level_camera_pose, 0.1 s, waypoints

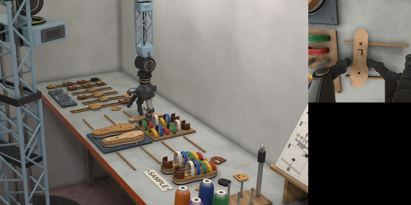R -40 997 2368, -1 100 0, -48 0 88, 48, tips 0 -37 176, 30 125 157, 0 35 178, -30 122 160. Base. Camera 1020, 0 36 93, 100 -1 0
R490749842499600500452500588048t500500500i500500500m500500500r500500500 B500500500

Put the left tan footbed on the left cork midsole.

R490750842499600500452499588049t500499500i500500499r500503498
